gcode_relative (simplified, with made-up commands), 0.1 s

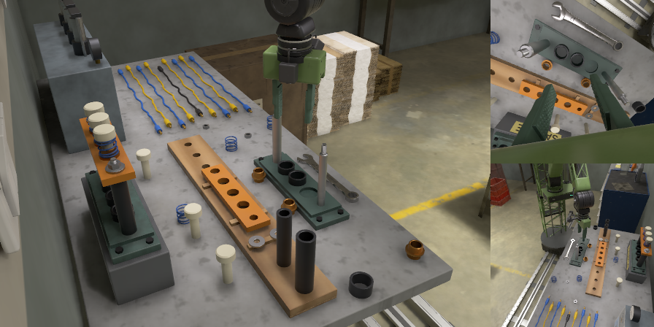R 882 -143 174, 1 0 -100, -100 4 -1, 53. Base. Camera 660 679 600, 32 -79 -53, -94 -35 -4

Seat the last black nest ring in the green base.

G91 G1 X-13.7 Y18.6 Z3.7 A0.2 B0.2 C-3.9 S53.5
